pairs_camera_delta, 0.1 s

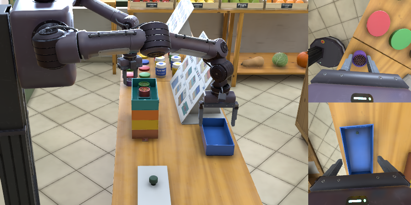R 233 74 1533, -1 89 45, -100 0 -2, 110. L -117 -106 2012, -2 89 45, 89 -19 40, 42. Base. Camera 840, 2 -89 -45

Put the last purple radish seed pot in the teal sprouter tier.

R: position x=+0 y=+0 z=+0 | L: position x=+1 y=-6 z=-5 grip=-10 | base forward=+0 left=+0 turn_left=+0.0
